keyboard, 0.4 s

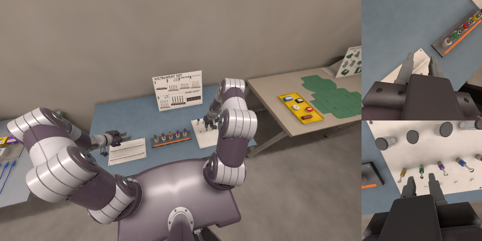R 214 803 467, 0 100 0, 97 0 23, 30. L -350 711 340, 41 74 54, 80 -1 -60, 34. Base. Camera 890, 0 84 54, 100 0 0

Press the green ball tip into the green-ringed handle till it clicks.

R> f43 w1
